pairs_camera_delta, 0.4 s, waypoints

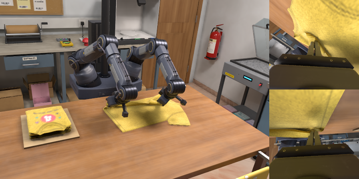R -126 83 1322, -44 30 85, -85 16 -50, 3. L 152 67 1396, -24 35 91, -62 66 -42, 3. Base. Camera 672, 7 -91 -42

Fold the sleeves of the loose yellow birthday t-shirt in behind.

R: position x=+2 y=-4 z=-8 rotation rx=+1.7 ry=-0.2 rz=+0.9 grip=-3 | L: position x=+3 y=-2 z=-8 rotation rx=+0.5 ry=+0.0 rz=+0.2 grip=-3
